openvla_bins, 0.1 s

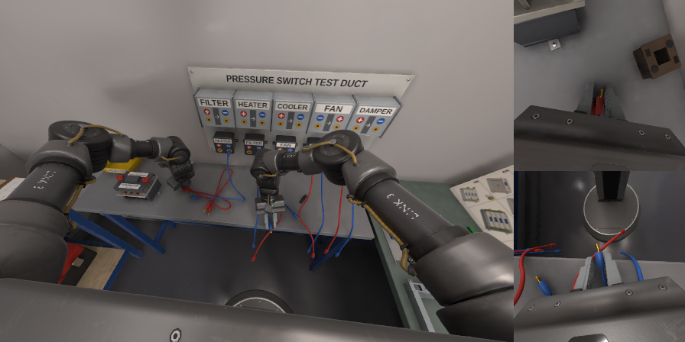R 55 217 695, 6 92 38, -99 10 -9, 21. L -362 68 827, -35 40 85, 58 -61 53, 21. Base. Head 6 49. Camera 1532, 0 -66 -75

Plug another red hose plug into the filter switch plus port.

128 128 128 128 128 128 48 128 128 128 128 128 128 49 128 128 128 128 128
